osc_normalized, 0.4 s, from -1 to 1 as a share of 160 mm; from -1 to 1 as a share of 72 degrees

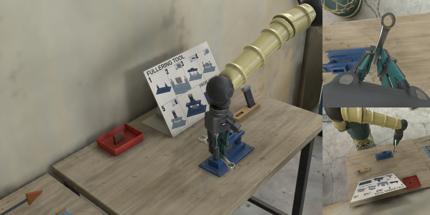R 644 258 149, 1 0 -100, 60 80 1, 17. Base. Camera 223 1330 988, 44 -74 -50, -87 -48 -5

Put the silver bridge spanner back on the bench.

[-0.296, -0.075, -0.065, 0.002, -0.005, 0.530, 0.88, 0.000, 0.000, 0.000]
